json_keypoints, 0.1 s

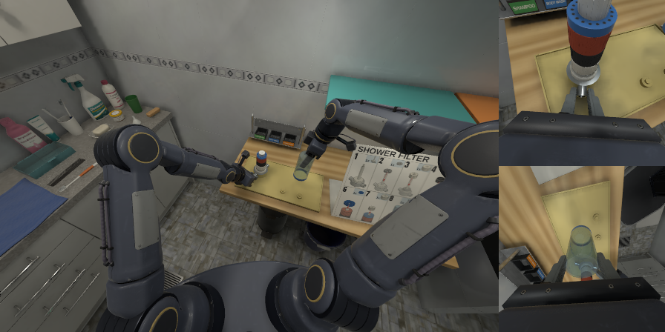R 476 -279 184, 12 18 -98, -84 54 0, 58. L 536 -86 27, 41 -55 -73, -80 -60 0, 21. Base. Camera 50 -10 681, 64 -8 -76, -12 -99 0
{"right": {"points": [461.8, -300.8, 301.5, 509.0, -299.8, 184.6, 443.6, -257.7, 184.3]}, "left": {"points": [487.3, -20.4, 114.8, 520.3, -98.0, 27.1, 552.6, -73.6, 27.1]}, "base": [0.0, 0.0, 0.000]}

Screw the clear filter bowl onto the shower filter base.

{"right": {"points": [456.3, -257.8, 343.6, 494.8, -238.2, 226.6, 428.0, -225.5, 226.5]}, "left": {"points": [487.3, -20.2, 114.9, 528.4, -91.8, 27.2, 544.4, -79.8, 27.2]}, "base": [0.1, 0.1, 0.000]}
